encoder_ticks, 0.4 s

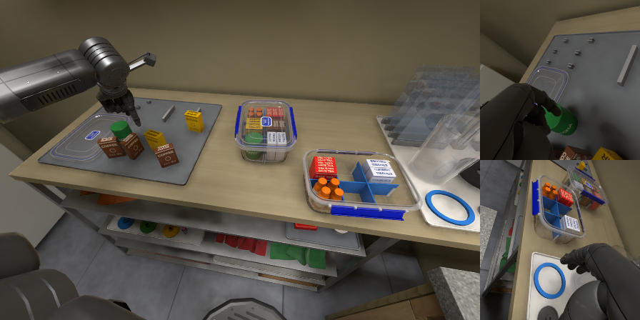R joints 97 71 -75 64 120 -98 -75, 459 -479 1021, 0 1 -100, 26 97 0, 96, tips 15 -12 123, 21 106 124, 4 106 125, -13 107 122, -28 104 102. L joints 125 73 -118 96 62 -86 85, 483 530 981, 0 -1 -100, -45 -89 1, 42, tips 15 -7 124, 15 -86 126, 6 -43 74, -10 -40 66, -22 -39 60. Torso joints 248. Base. Head 19 43. Camera 110 28 1335, 63 24 -74, 33 -94 -3
3157,2851,1190,2773,3418,928,1199,96,15,-12,123,21,106,124,4,106,125,-13,107,122,-28,104,102,3472,2884,702,3140,2756,1064,3012,42,15,-7,124,15,-86,126,6,-43,74,-10,-40,66,-22,-39,60,248,0,0,2048,2270,2537

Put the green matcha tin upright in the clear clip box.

3157,2851,1190,2773,3418,928,1199,96,15,-12,123,21,106,124,4,106,125,-13,107,122,-28,104,102,3402,2861,708,2962,2742,1065,3078,42,15,-7,124,16,-86,126,6,-44,74,-10,-40,66,-21,-39,60,248,0,0,2048,2270,2537
